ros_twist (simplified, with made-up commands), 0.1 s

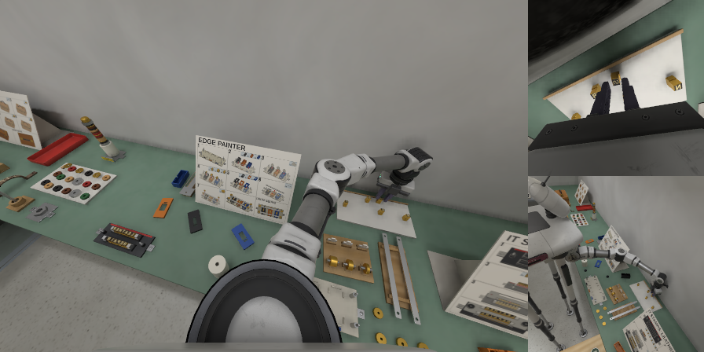R 678 -510 53, 0 0 -100, -49 -87 0, 21. Base. Head 0 49. Camera 248 0 685, 66 0 -75, 0 -100 0

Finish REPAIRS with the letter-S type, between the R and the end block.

twist: {linear: {x: -0.001, y: 0.000, z: -0.014}, angular: {x: 0.00, y: 0.00, z: 0.00}}
gripper: {position: 0.021}
cmd_vel: {linear: {x: 0.000, y: 0.000}, angular: {z: 0.00}}
head: {pan: 0.00, tilt: 0.00}
